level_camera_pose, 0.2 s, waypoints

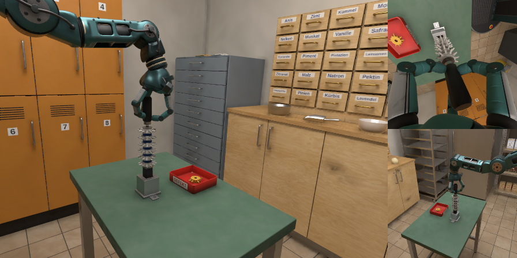R -141 140 711, -28 96 1, -96 -28 4, 23, tips 0 -22 136, 16 9 135, -16 9 135. Base. Camera 391, 1 23 97, 100 -4 0
R465535428472596501404472504023t500500500i500500500m500500500 B500500500

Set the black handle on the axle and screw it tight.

R464536428475596515419471551008t500509495i489494493m510494493
